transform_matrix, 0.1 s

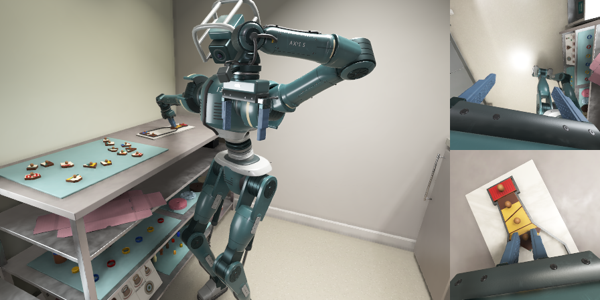R -151 -796 898, -40 -1 -91, -4 100 1, 22. L 318 375 1180, 0 0 -100, 0 -100 0, 110. Base. Camera 755 809 1335, -62 -71 -32, -76 65 3
right matrix: -0.913 -0.045 -0.405 -0.151 -0.044 0.999 -0.012 -0.796 0.405 0.006 -0.914 0.898; gripper: 0.022
left matrix: 1.000 0.002 0.001 0.318 0.002 -1.000 0.000 0.375 0.001 0.000 -1.000 1.180; gripper: 0.110
base: 0.000 0.000 0.000

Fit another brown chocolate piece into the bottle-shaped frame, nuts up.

right matrix: -0.913 -0.045 -0.405 -0.151 -0.044 0.999 -0.012 -0.795 0.405 0.007 -0.914 0.898
